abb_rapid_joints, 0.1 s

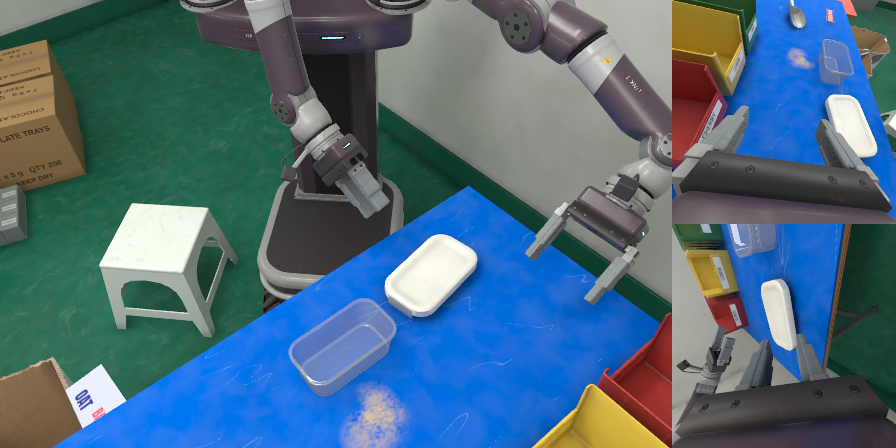R joints -38 32 61 68 157 36 99, 448 178 99, 46 65 -60, -35 -49 -80, 35. L joints 45 89 0 30 -123 -73 -114, 594 469 132, 57 -57 -60, -71 -70 -1, 94. Torso joints 655. Camera 1152 262 820, -67 -14 -73, -14 99 -6
T_ROB_R: MoveAbsJ [-37.9,32.4,61.2,68.4,157.2,36.0,98.8], vmax, fine, tool0;
T_ROB_R: g_MoveTo 35.0;
T_ROB_L: MoveAbsJ [44.9,88.5,-0.5,30.4,-123.3,-73.2,-113.9], vmax, fine, tool0;
T_ROB_L: g_MoveTo 94.0;
Set_torso [654.6];

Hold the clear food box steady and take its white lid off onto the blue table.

Stop;
